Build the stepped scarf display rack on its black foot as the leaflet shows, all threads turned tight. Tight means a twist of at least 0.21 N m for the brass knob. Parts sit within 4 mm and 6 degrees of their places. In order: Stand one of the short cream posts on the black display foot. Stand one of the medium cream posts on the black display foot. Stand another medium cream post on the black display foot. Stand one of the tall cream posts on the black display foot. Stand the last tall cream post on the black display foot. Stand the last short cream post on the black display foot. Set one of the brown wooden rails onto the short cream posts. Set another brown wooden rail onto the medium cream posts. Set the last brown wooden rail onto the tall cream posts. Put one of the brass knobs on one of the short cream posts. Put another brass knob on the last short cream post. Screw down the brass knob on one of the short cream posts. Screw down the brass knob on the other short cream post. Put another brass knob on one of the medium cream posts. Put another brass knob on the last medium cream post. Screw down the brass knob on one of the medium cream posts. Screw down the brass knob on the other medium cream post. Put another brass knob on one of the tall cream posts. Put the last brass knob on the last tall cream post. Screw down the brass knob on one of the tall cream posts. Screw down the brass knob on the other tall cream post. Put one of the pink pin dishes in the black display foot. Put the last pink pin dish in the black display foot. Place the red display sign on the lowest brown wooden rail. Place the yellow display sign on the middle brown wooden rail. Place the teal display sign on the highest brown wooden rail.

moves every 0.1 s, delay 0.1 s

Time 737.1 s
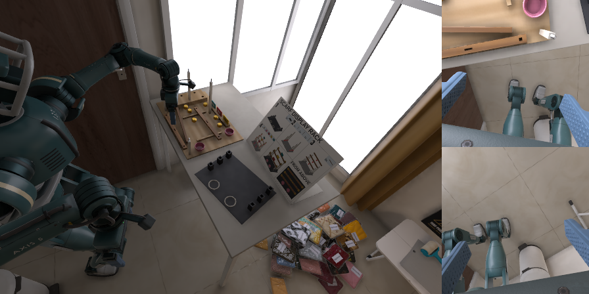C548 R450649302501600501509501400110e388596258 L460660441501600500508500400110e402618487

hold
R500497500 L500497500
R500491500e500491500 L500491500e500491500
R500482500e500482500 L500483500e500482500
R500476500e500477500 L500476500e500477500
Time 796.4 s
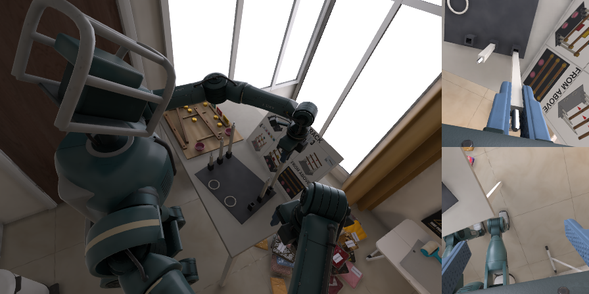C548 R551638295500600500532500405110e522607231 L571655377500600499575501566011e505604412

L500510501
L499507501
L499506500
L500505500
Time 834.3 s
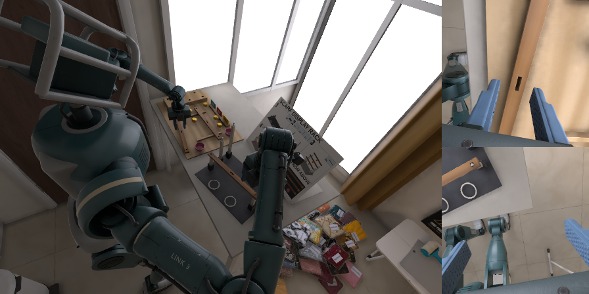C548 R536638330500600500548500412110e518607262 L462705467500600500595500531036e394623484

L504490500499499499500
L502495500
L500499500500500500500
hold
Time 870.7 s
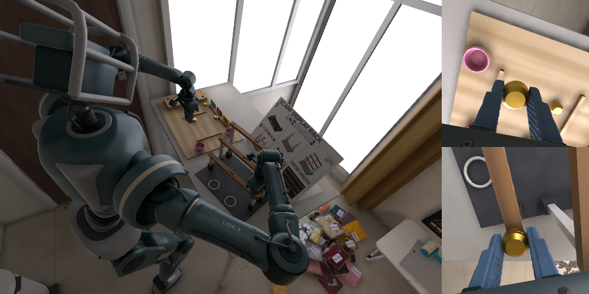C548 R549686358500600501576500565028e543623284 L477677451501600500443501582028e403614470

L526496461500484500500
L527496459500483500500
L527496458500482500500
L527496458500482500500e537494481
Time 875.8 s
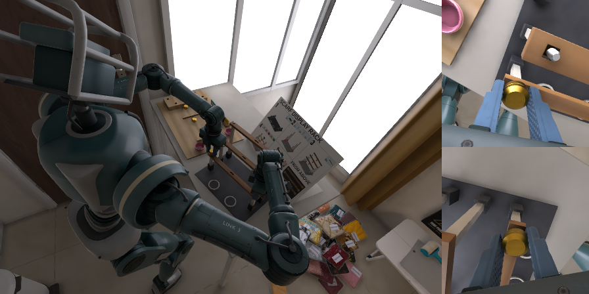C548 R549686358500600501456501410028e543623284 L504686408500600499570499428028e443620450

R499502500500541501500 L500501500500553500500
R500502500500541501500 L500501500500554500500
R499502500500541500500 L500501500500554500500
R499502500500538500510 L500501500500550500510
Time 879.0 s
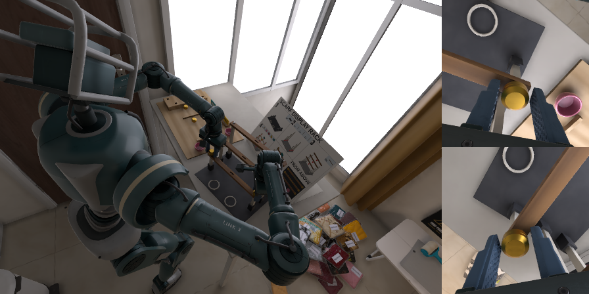C548 R549687358500600501495499600036e543623284 L505686408500600500416500554037e443618449

R500500500500445500500 L500500500500445500500
R500500500500445500500e501497502 L500500500500445500500
R500500500500445500500 L500500500500445500500
R500500500500449500500 L500500500500449500500
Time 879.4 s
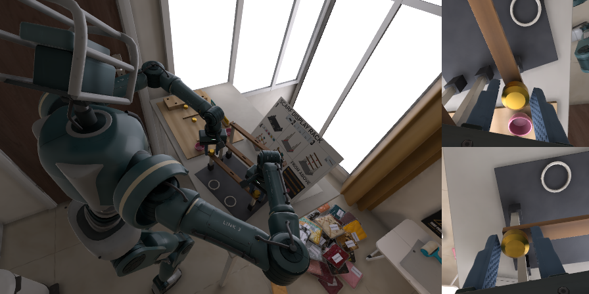C548 R549687358500600501423500564036e543623284 L504686408500600500403500475037e443617449

R499501500499468501500 L500500500500468500500
R500500500 L500500500500488500500
R500500500500498500500
R500500500501500500464 L500500500500500500463
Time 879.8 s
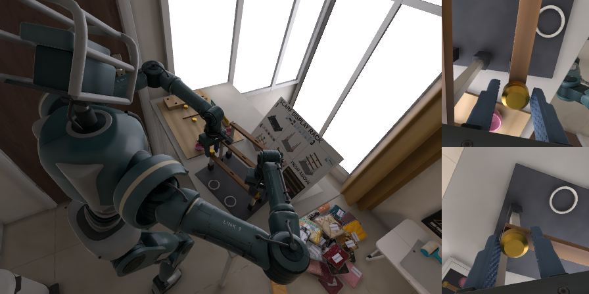C548 R549687358499600500405499530036e543623285 L504686408500600500420500440037e443617449

R500500500
hold
hold
hold
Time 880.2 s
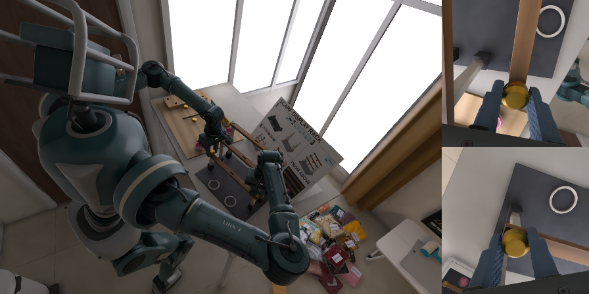C548 R549687358499600501405499530028e543623284 L504686408500600500420500440028e443617449

hold
R500500500500523500500 L500500500500523500500
R500500500500546499500 L500500500500546500500
R500500500499554499500 L500500500500554500500
R500500500499554500500 L500500500500555500500
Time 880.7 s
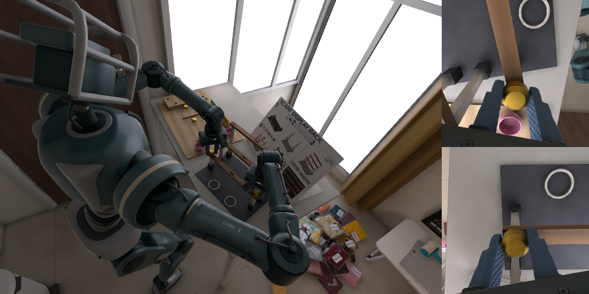C548 R549687358500600501426499567028e543623284 L504686408500600500402500479028e443617450

R500500500500555500500e500499500 L500500500500556500500
R500500500500555500500 L500500500500555500500
R500500500499555500500 L500500500500555500500
R500500500499555500500 L500500500500555500500
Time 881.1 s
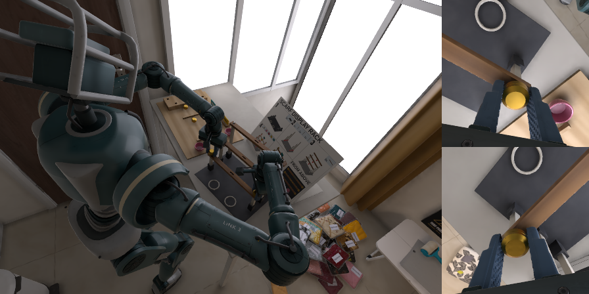C548 R549687358500600501499499600028e543623284 L505686408501600500418501558028e443618450

R500500499499555500500 L499500500500555500500
R500500499499555500500e501497500 L499500500500555500500
R499500499499555500500 L499500500500555500500
R499499499499555500500 L500500500500555501500
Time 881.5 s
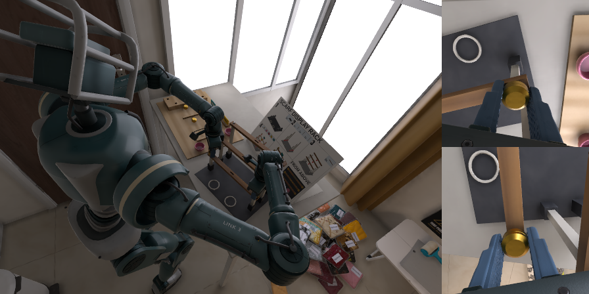C548 R549687358500600501572499569028e543623284 L505686408501600499487501599028e443619450

R499499499499555500500 L500500500500554501500
R499500500500555500500 L500500500500555500500
R499500500500555501500 L499500500500555500500
R499500500500555501500 L500500500500555500500
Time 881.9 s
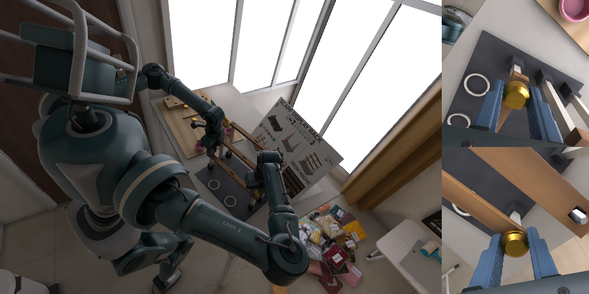C548 R549687358501600501600499494028e543623284 L505686408500600500564500577028e443619450

R499499500500555500500e501497502 L500500500500555500500
R499499501500555500500 L500500501500555500500
R500499501500555500500 L500500501500555500500
R500500500500555500500 L500500500500555500500
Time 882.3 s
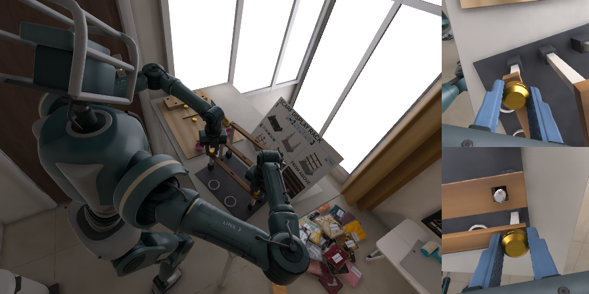C548 R549687358500600500563500423028e543623284 L505686408500600500600500507028e443620450

R500500500501555500500 L500500500500555500500
R500499500501555500500 L500500500500555500500
R500499500500555500500 L500500500500556500500
R500499500500555500500 L500500500500555500500
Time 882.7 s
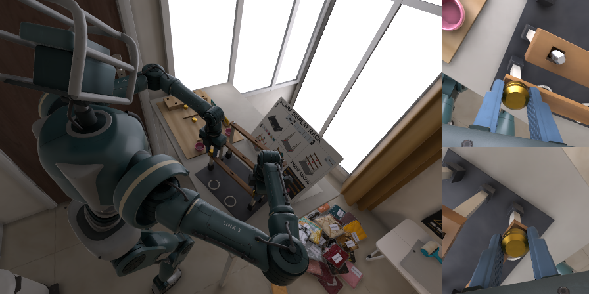C548 R549687358500600500486500401028e543624284 L505686408500600500572499431028e443620450

R500500500500555500500e500498499 L500500500500555500500
R500500500500555499500 L500500500500555500500
R500499500500555499500 L500500500500555500500
R500499500500551500510 L500500500500551500510
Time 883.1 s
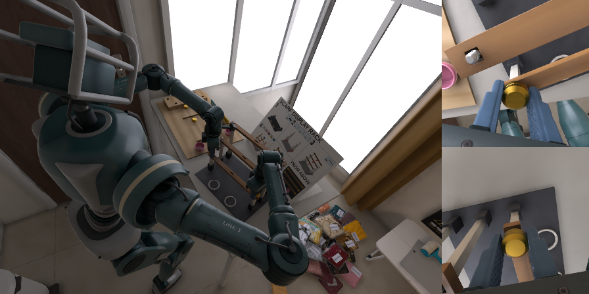C548 R549687358500600501418500443028e543624284 L505686408501600499498499400028e442620450

R500499500500532500509 L500499500500532500509
R500500500
R500501500500502500500 L500500500
R500500500500496500500 L500500500500496500500
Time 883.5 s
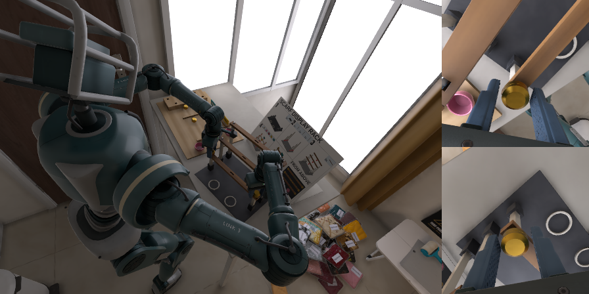C548 R549687358500600501402500478037e542624284 L505686408500600499461500408037e442620450

R500500500500477500500 L500500500500477500500
R500500500500457500500 L500500500500457500500
R500500500500447500500e501497502 L500500500500447500500
R500500500500445500500 L500500500500446500500e502495499
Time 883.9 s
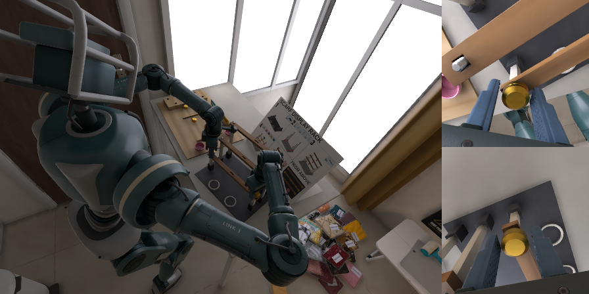C548 R549687358500600501420500440037e542624284 L505686408501600499503499400037e442620450

R500500500500445500500 L500500500500445500500
R499500500500445501500 L500500500500445500500
R500500500500445501500 L500500500500445500500
R500500500500445500500 L500500500500445500500
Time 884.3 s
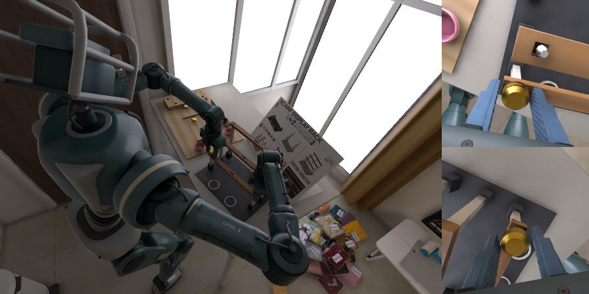C548 R549687358499600501491501400037e543623284 L504686408500600500575499434037e443619450

R500500500500445500500 L500500500500445500500
R500500500500446500500 L500500500500446500500
R500500500500445500500e501496502 L500500500500445500500
R500500500500445500500 L500500500500445500500
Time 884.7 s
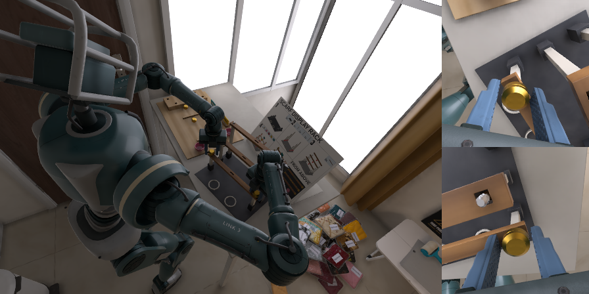C548 R549687358500600501566501425037e543624284 L504686408500600500600500510037e443619450

R500500500500445500500 L500500500500445500500
R500501500500445500500 L500500500500445500500
R500500500500445500500 L500500500500445500500
R500499500500445500500 L500500500500445500500
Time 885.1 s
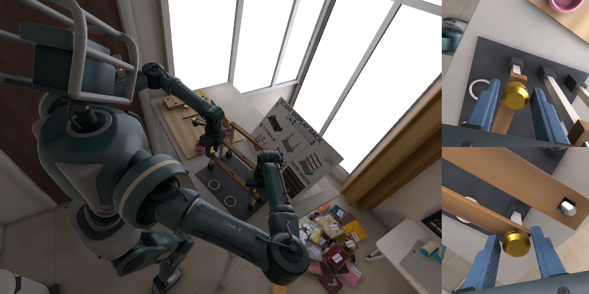C548 R549687358500600501600500498037e543623284 L504686408500600499560500580037e443619450

R500500500500445500500 L500500500500445500500
R500500500500445500500 L500500500500445500500
R500500500500445500500 L500500500500445500500
R500500500500445500500e501497502 L500500500501445500500
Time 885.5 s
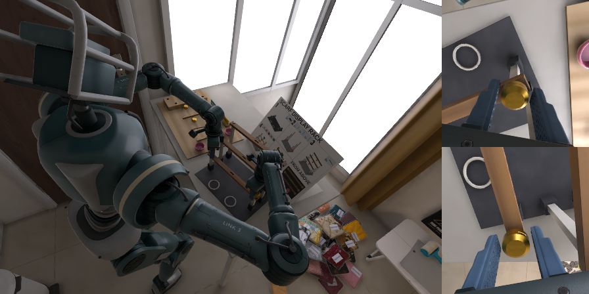C548 R549687358500600501570499572037e543623284 L505686408500600499482501598037e443619450

R500500500500445500500 L500500500501445500500e502496498
R500500500500445500500 L500500500500445500500
R500500500500445501500 L500500500500445500500
R500500500500446500500 L500500500500445500500
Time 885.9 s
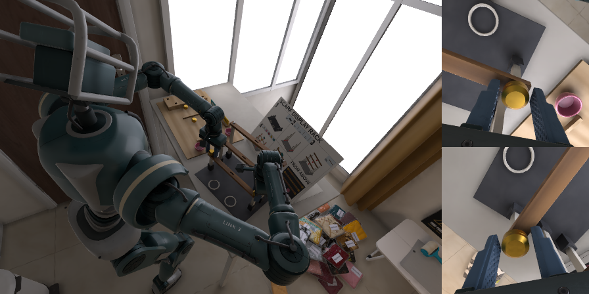C548 R549687358500600501494499600037e543623284 L505686408500600499416501554037e443618450

R500500500500446500500 L500500500500446500500
R500500500500445500500 L499500500500445500500
R500500500500445500500 L500500500500445500500
R500500500500448500500 L500500500500449500500
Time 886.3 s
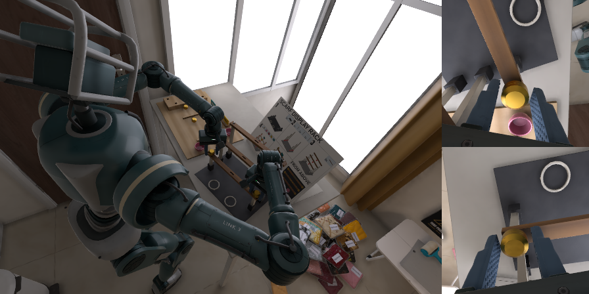C548 R549687358500600501423499564037e543623284 L504686408500600500403500475037e443618450

R500500500500467500500 L500500500500468500500
L500500500500488500500
hold
R500500500500500500463 L500500500500500500463
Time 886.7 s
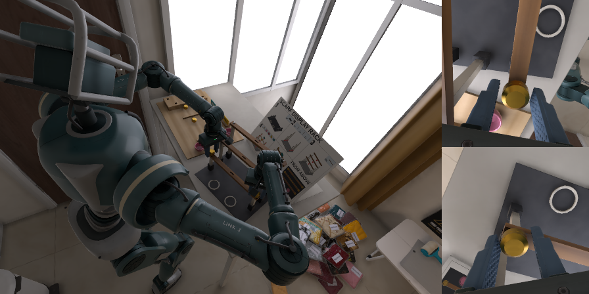C548 R549687358500600501405500530037e543623284 L504686408500600500420500440037e443617450

hold
hold
hold
hold
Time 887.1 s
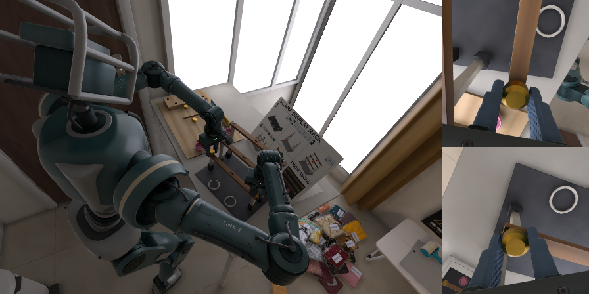C548 R549687358500600501404500530028e543623284 L504686408501600500420500440028e443617450

hold
R500500500500523500500e501495501 L500500500500523500500
R500500500500546500500 L500500500500546500500
R500500500500554500500 L500500500500554500500
R500500500500555500500 L500500500500555501500
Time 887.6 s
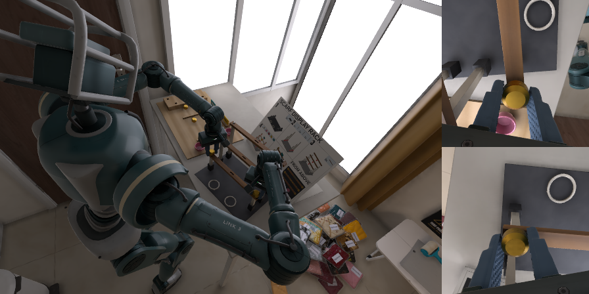C548 R549687358500600501419499559028e543622284 L504686408501600500405501469028e443617450

R500500500500555500500 L500500500500555501500
R500500500499555500500 L500500500500555500500
R500500500499555500500 L499500500500555500500
R499500499500555500500 L499500500500555500500
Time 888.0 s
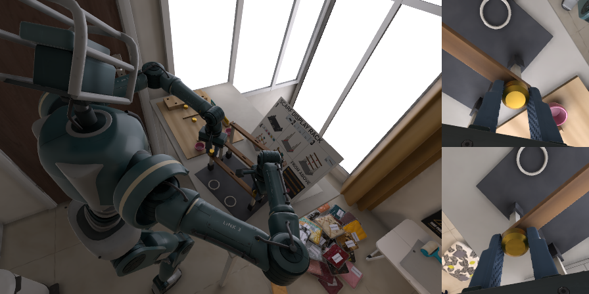C548 R549687358500600501489499599028e543623284 L505686408500600499413501549028e443618450

R499500499500555500500 L499500500500555500500
R499500500499555500500e501498500 L499500500500555501500
R499500500499555501500 L500500500500555501500
R500499500500554501500 L500500500500554500500
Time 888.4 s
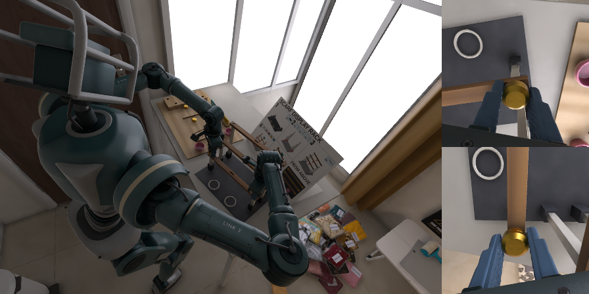C548 R549687358501600501565499576028e543623284 L505686408501600499477501597028e443619450

R499499500500555501500 L499500500500555500500
R499500500500556501500 L499500500500556500500
R499500500500555500500 L500500500500555500500
R499499500500555501500e501497502 L500500501500555500500
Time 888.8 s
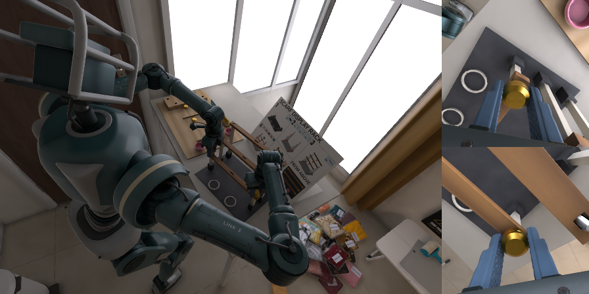C548 R550687358500600501600500504028e543624284 L505686408500600499555500583028e443619450

R499499500500555501500 L500500501500555500500
R499499501500555500500 L500499501500555500500
R499499501500555500500 L500499500500555500500
R500499500500555500500 L500499500500555500500
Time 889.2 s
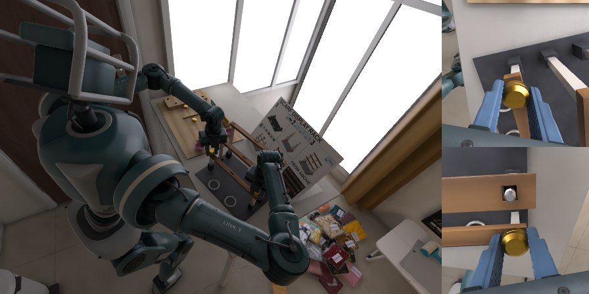C548 R549687358500600500571500430028e543623284 L505686408500600499599500517028e443620450

R500499500501555500500 L500499500500555500500
R500499500501555500500 L500499500500555500500
R500499500500555500500 L500499500500555500500
R500499501500555500500e501497501 L500499500500555500500
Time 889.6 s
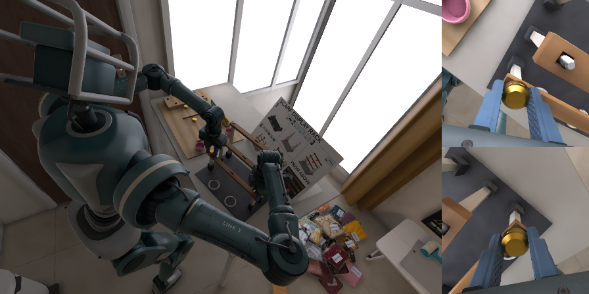C548 R549687358500600500497500400028e543624284 L505686408500600499579500439028e443620450

R500499500500555499500 L500499500500555500500
R500499500500555499500 L500499500500555500500
R500500500500555500500 L500499500500555500500
R500500500500552500510 L500500500500552500510
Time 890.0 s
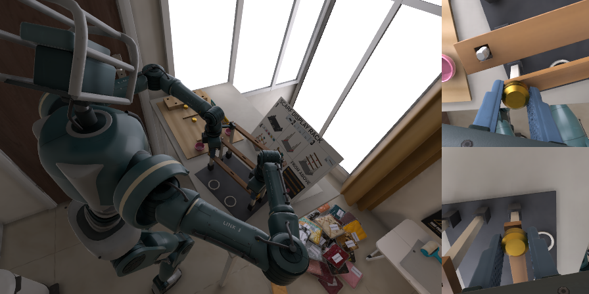C548 R549687358500600501425500434028e543624284 L505686408500600500509500400028e443621450

R500500500500532500509 L500500500500532500508
R500500500500512500500 L500500500500512500500
hold
R500500500500496500500 L500500500500497500500
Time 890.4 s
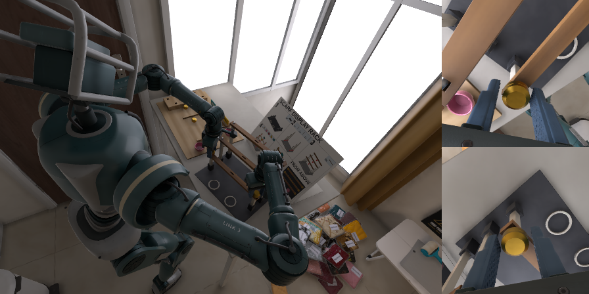C548 R549687358499600501402500478037e543624284 L505686408500600500460500408036e443621450

R500500500500476500500 L499500500500481500500
R500500499500456500500 L499500500500464500500e499496501
R500500500500447500500 L500500500500457500500
R500500500500445500500 L500500500500456500500
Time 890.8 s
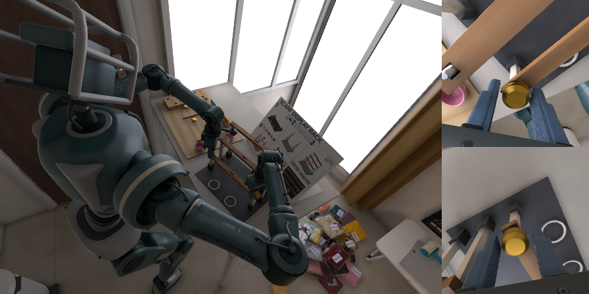C548 R549687358499600501415500448037e543624284 L504686408500600499486500401036e442620450

R500500500500446500500e501496502 L500500500500456500500
R500500500500446500500 L500500500500455500500
R500499500500445500500 L500500500500455500500
R500500500500445500500 L500500500500456500500
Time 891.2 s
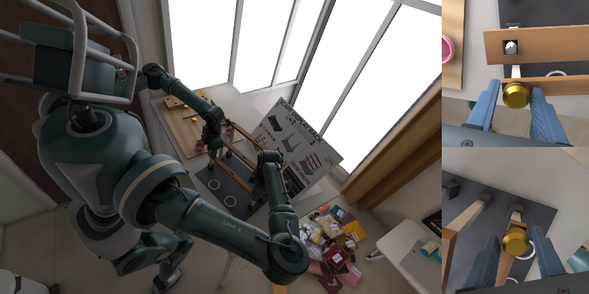C548 R549687358500600501480501402037e543623284 L504686408500600500551500414036e443620450

R500500500500445500500 L500500500500456500500
R500500500500445501500 L500500500500456500500
R500500500500446501500 L500500500500456500500
R500500500500445500500 L500500500500455500500
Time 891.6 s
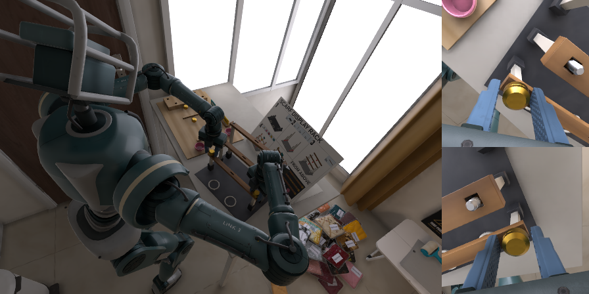C548 R549687358500600501559501419037e543624284 L504686408500600500593500464036e443620450

R500500500500445500500 L500500500500455500500
R500500500500445500500e501497502 L500500500500456500500
R500500500500446500500 L500500500500456500500
R500500500500445500500 L500500500500455500500
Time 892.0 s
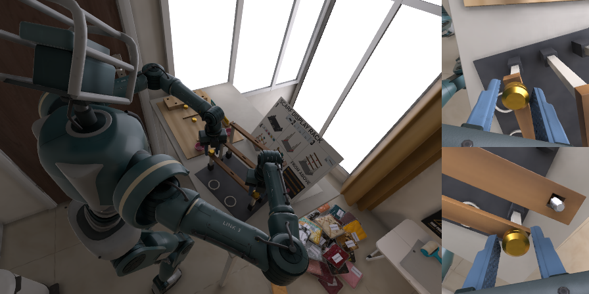C548 R549687358499600501599501487037e543623284 L504686408500600499596500529036e443620450

R500500500500445500500 L500500500500455500500e501497500
R500500500500445500500 L500500500500456500500
R500500500500445500500 L500500500500456500500
R500500500500445500500 L500500500500456500500
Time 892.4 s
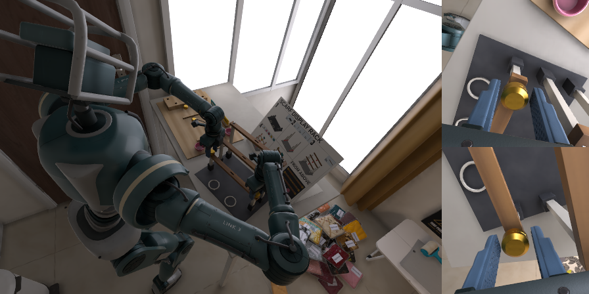C548 R549687358500600501577500564037e543623284 L504686408500600499557501582036e443619450

R500500500500445500500 L500500500500455500500
R500500500500445500500e501496501 L500500500501455500500
R500500500500445501500 L500500500501456500500
R500499500500445501500 L500500500500456500500
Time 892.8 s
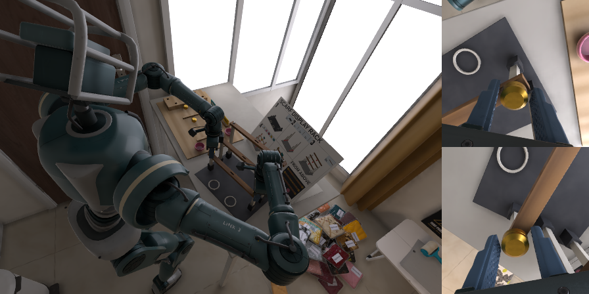C548 R549687358500600500505500600037e543623284 L504686408500600499493501600036e443619450

R499500500500445500500 L500499500500455500500
R500500500500445500500 L500500500500455500500
R500500500500445500500 L500500500500456500500e501496499
R500500500500449500500 L500500500500459500500
